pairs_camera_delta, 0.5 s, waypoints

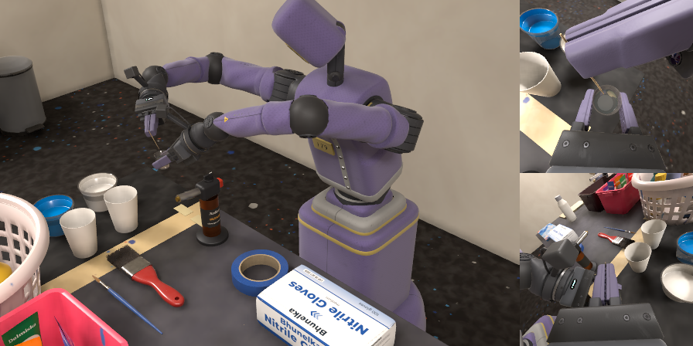R -244 -96 1330, 6 75 -65, -97 21 14, 1. L -227 -32 1383, -76 39 52, 29 -51 81, 35. Camera 792, -4 -85 -52

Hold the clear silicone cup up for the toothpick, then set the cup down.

R: position x=+3 y=+18 z=+16 grip=-1 | L: position x=-1 y=+0 z=+0 rotation rx=+0.0 ry=-0.2 rz=+0.1 grip=-2
